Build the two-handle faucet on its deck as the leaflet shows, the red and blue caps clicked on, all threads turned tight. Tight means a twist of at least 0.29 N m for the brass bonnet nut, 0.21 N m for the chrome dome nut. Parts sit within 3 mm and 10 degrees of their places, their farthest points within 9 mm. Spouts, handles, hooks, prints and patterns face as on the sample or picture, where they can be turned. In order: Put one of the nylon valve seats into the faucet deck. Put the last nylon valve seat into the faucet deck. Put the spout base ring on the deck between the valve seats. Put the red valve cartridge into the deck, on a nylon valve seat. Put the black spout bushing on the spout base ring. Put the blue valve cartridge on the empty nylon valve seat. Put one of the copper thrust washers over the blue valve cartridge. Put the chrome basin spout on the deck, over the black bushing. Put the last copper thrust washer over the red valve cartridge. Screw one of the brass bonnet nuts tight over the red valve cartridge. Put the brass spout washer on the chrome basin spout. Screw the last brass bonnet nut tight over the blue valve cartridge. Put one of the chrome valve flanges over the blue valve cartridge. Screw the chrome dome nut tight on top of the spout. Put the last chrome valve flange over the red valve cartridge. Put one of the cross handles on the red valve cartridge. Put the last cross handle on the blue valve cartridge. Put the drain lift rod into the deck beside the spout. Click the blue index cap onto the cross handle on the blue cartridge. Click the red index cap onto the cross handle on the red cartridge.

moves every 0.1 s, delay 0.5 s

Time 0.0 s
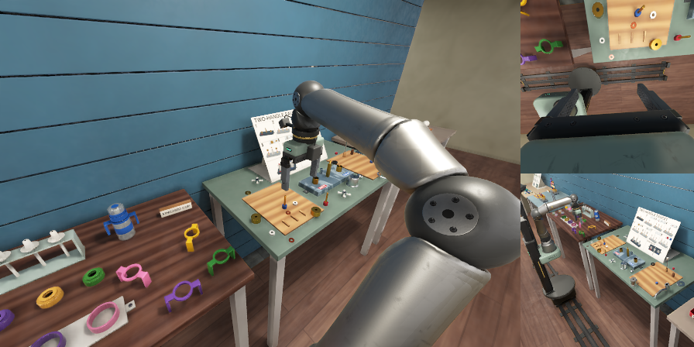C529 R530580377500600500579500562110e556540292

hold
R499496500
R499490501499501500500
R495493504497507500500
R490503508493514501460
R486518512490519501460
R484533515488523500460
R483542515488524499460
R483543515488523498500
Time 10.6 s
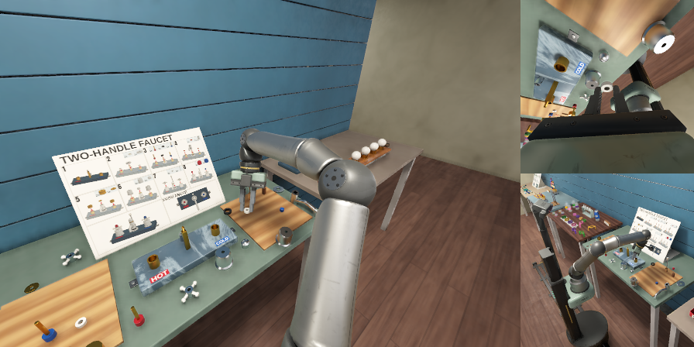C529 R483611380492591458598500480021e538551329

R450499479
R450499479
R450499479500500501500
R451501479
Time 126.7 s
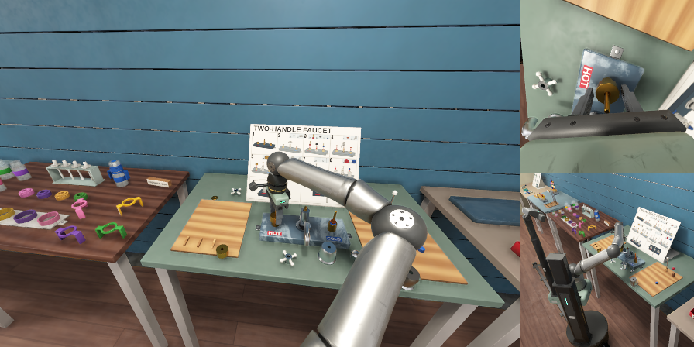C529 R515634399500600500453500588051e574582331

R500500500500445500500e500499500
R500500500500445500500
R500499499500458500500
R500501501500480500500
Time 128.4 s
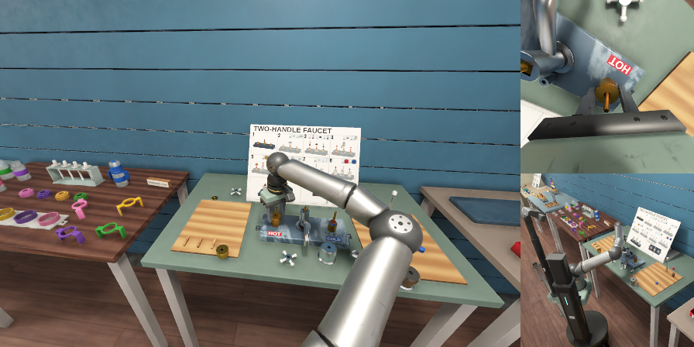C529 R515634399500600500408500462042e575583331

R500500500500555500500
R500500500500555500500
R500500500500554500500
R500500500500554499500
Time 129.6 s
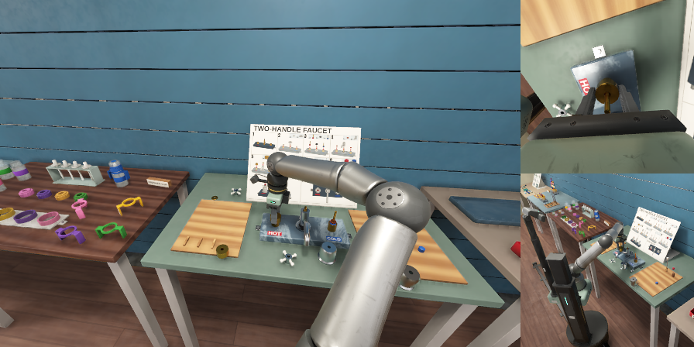C529 R515634399500600500548500588042e560558323

R500500500500554500500
R499500500500554500500
R499500500500554500500
R500500500500554500500e488494498
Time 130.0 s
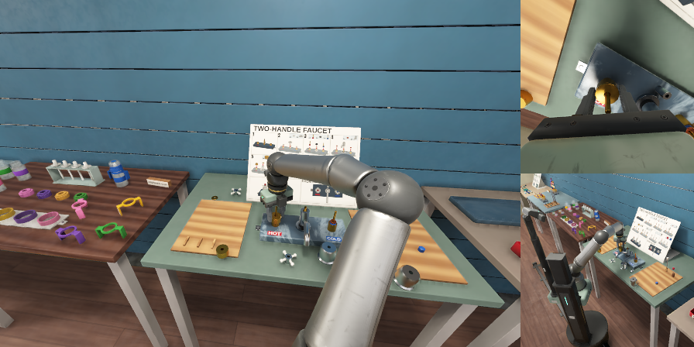C529 R515634399500600500594500534042e555553321

R500500500500554500500e494497500
R500500500500554500500e496498500
R500500500500555500500e498500500
R499500500500555500500e500500501
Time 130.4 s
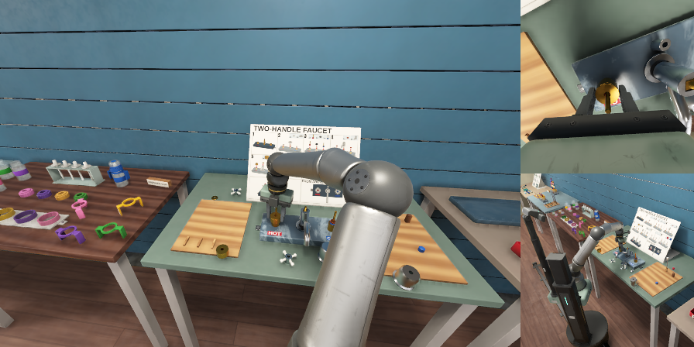C529 R515634399500600500583500445042e545546318

R499500500500554500500e498499501
R500500500500542500500
R500500500500521500500
hold
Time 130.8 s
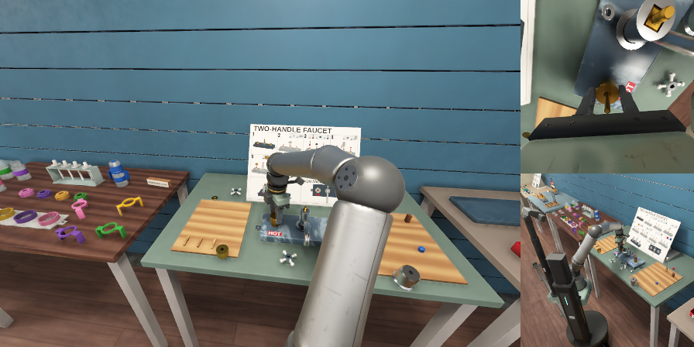C529 R515634399500600500517500401042e543545318

hold
R499500500500500500510
R499500500500500500509
R500500500
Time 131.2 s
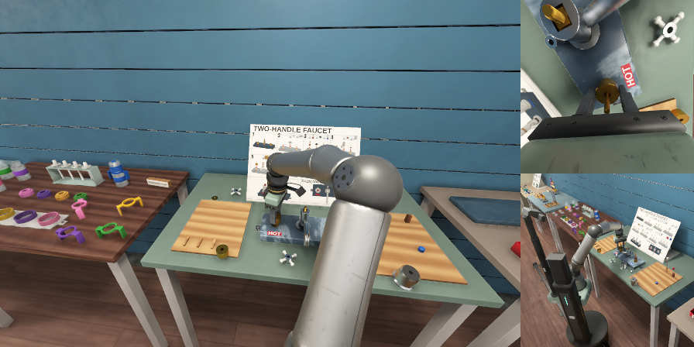C529 R515634399500600500450500413042e542544318

hold
R501500500500496500500
R500500500500477500500
R500500500500456500500
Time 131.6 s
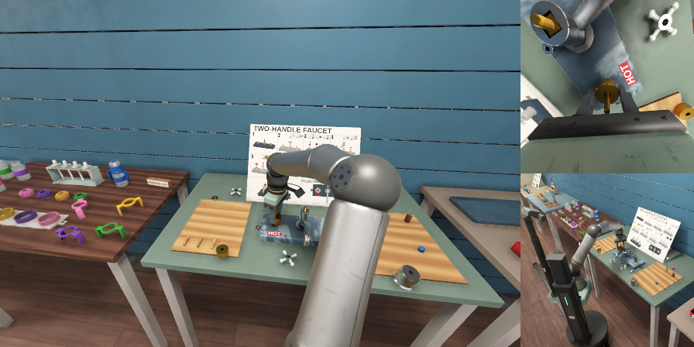C529 R515634399500600500449500414052e541544318

R500500500499447500500
R500500500499446500500
R500500500500445500500
R500500500500445500500
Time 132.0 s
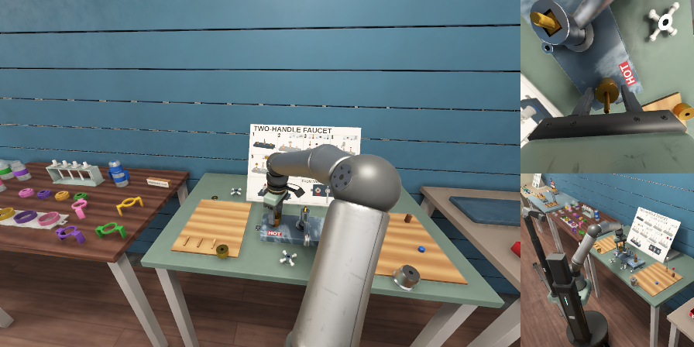C529 R515634399500600500455500411051e543545318

R500500500500445500500
R500500500500446500500
R500500500500446500500
R500501500500445500500
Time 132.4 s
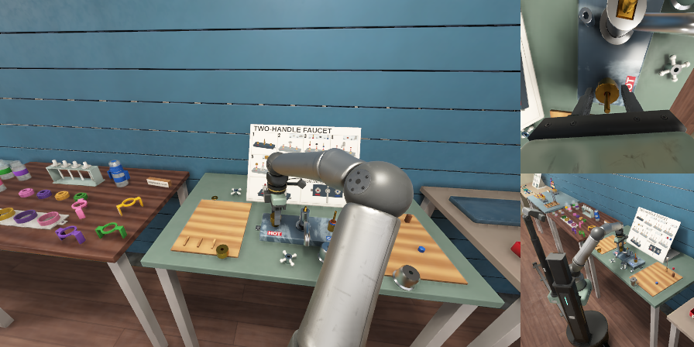C529 R515634399500600500522500402051e549549320

R500501500499445500500
R500500500499445500500
R500500500500446500500
R501500500500450500500
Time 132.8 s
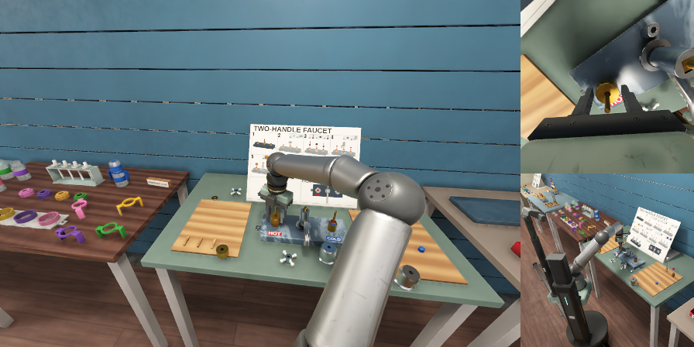C529 R515634399500600500591500460051e560557322

R500501500500468500500
hold
hold
R500500500500500500460
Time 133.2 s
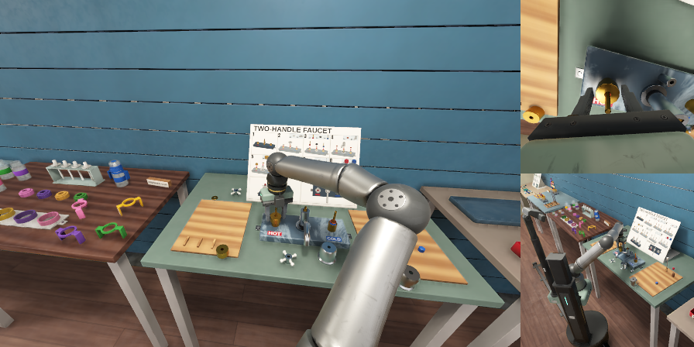C529 R515634399500600500591500541051e566565325

R500500500500500500460
R500500500500500500490
R500500500500500500490
R500500500500504500490
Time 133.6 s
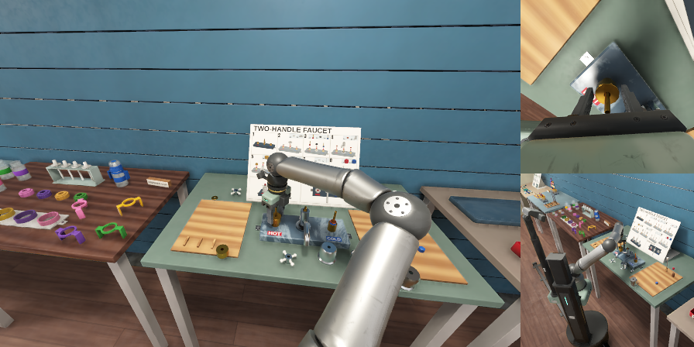C529 R515634399500600500569500572051e568568326

R500500500500521500500
R500500500500539500500
R500500500500548500500
R500500500500550500500
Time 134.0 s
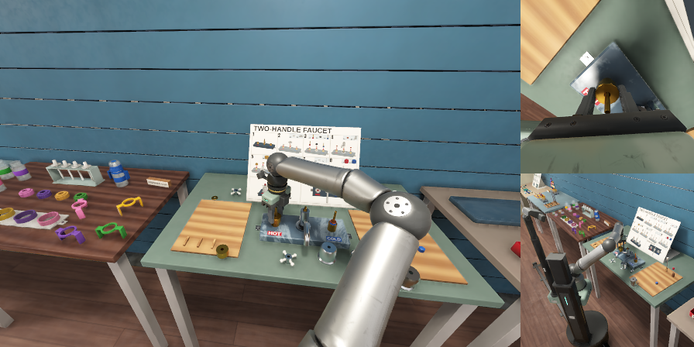C529 R515634399500600500569500572042e568568326

R500500500500549500500e487485495
R500500500500550500500
R500500500500551500500
R500500500500553500500
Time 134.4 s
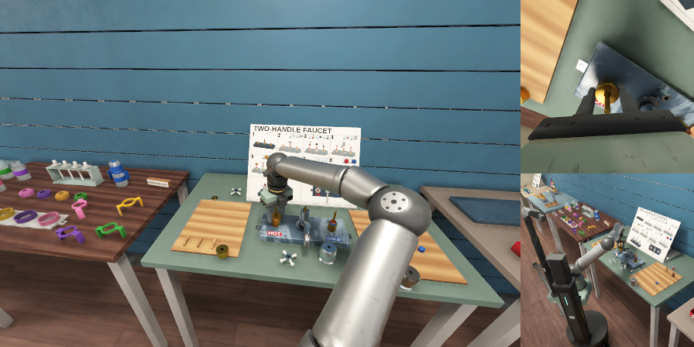C529 R515634399500600500595500531042e564563324

R499500500500554500490
R500499500500550500490
R500499500500532500490
R500499500500514500500
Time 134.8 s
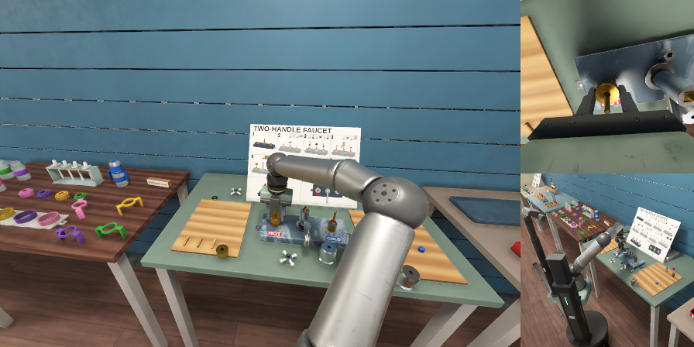C529 R515634399500600500592500461043e558556322

hold
hold
hold
hold
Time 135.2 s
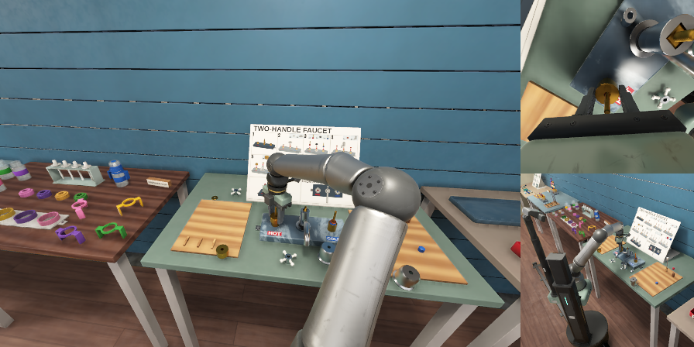C529 R515635399500600500554500416043e553551320

R500499500500502500510
R500499500500502500509
hold
hold
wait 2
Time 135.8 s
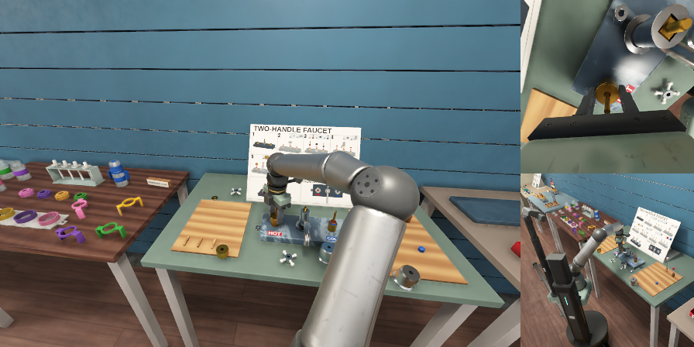C529 R515635399500600500549500413043e552551320

hold
hold
R500501500
hold
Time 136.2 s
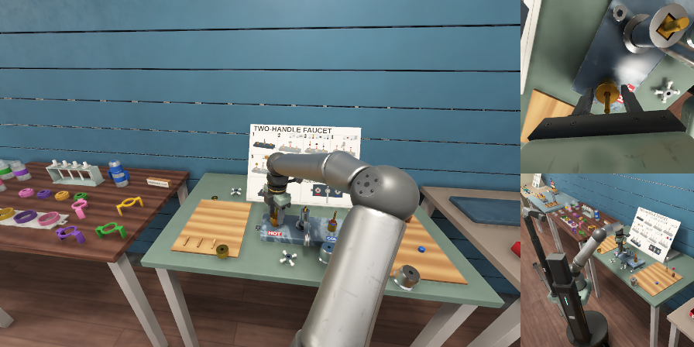C529 R515634399500600500548500412051e552551320

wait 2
R500493500
R500483500
R500469500
R498460501
R490461507501496500500
R481470515503492499500
